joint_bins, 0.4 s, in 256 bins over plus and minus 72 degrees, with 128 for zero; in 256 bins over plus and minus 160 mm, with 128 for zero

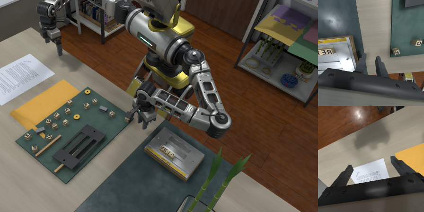R joints 98 87 -93 115 -88 94 -150, 350 -400 121, 0 0 -100, 3 100 0, 110. L joints 78 63 -79 136 -94 94 61, 307 211 86, 0 0 -100, -19 -98 0, 27. Torso joints 300. Base. Camera 846 677 1075, -52 -38 -77, -70 70 13

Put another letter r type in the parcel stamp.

128 128 128 128 128 128 128 255 129 102 124 123 124 130 84 63 128 128 128 128
